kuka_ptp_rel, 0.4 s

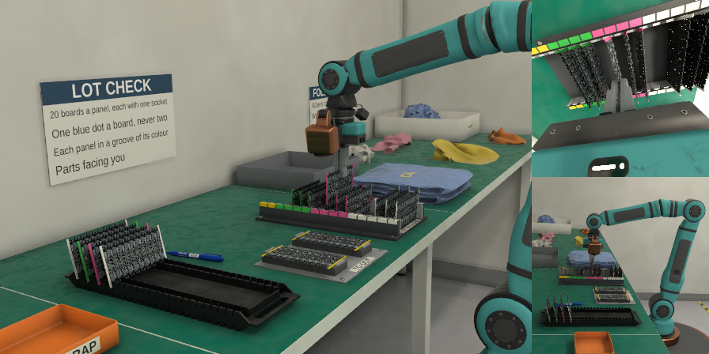R joints -11 -15 121 0 75 -97, 481 84 119, 0 0 -100, -95 -32 0, 4. Camera -524 1111 407, 77 -61 -20, -63 -78 -3

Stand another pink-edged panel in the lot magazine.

PTP_REL {A1 0.07, A2 0.73, A3 2.84, A4 0.00, A5 -3.57, A6 -0.08}
GRIP(0.0)
